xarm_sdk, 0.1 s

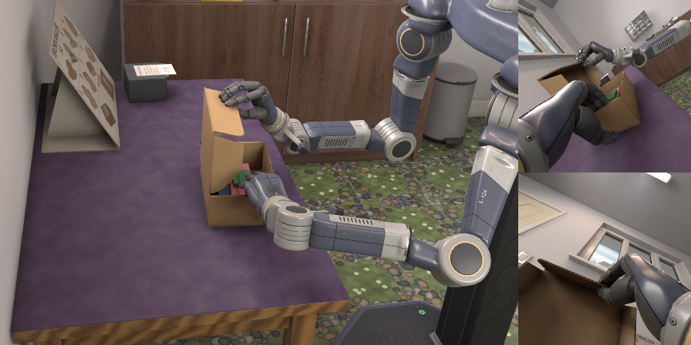R 563 -136 218, 95 28 9, -10 2 99, 0, tips 15 38 124, 22 49 125, 4 51 125, -14 51 122, -28 50 109. L 518 45 67, 4 -62 -78, -4 78 -62, 61, tips 15 -6 124, 20 -85 125, 4 -78 124, -12 -78 122, -27 -90 109. Base. Camera 860 1229 876, -23 -83 -51, -97 23 7
right.set_servo_cartesian([563.3, -135.7, 217.8, 84.7, 2.6, 106.4])
right.set_gripper_position(0)
right.move_thumb(14.6, 37.8, 124.3)
right.move_index(22.0, 49.4, 125.4)
right.move_middle(4.2, 51.2, 125.0)
right.move_ring(-13.8, 50.7, 122.4)
right.move_little(-28.2, 49.7, 109.2)
left.set_servo_cartesian([517.7, 45.3, 67.3, -141.7, 0.3, -176.8])
left.set_gripper_position(541)
left.move_thumb(15.1, -5.5, 124.2)
left.move_index(20.5, -85.0, 125.2)
left.move_middle(3.8, -78.2, 124.3)
left.move_ring(-11.6, -78.3, 121.8)
left.move_little(-27.4, -90.3, 108.8)
base.move(0.0, 0.0, 0.0)

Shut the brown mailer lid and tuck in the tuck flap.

right.set_servo_cartesian([565.5, -135.9, 212.7, 85.4, 1.7, 106.6])
right.move_thumb(19.0, 68.4, 109.7)
right.move_index(19.1, 33.7, 118.4)
right.move_middle(4.4, 47.2, 123.3)
right.move_ring(-10.8, 41.7, 117.4)
right.move_little(-28.2, 47.3, 108.5)
left.set_servo_cartesian([520.7, 60.6, 79.6, -142.0, 0.0, -176.7])
left.set_gripper_position(545)
left.move_thumb(15.2, -6.1, 124.2)
left.move_index(21.2, -86.6, 125.1)
left.move_middle(4.8, -77.2, 123.3)
left.move_ring(-11.6, -81.3, 121.8)
left.move_little(-27.5, -90.2, 108.9)
base.move(0.0, -0.1, 0.0)
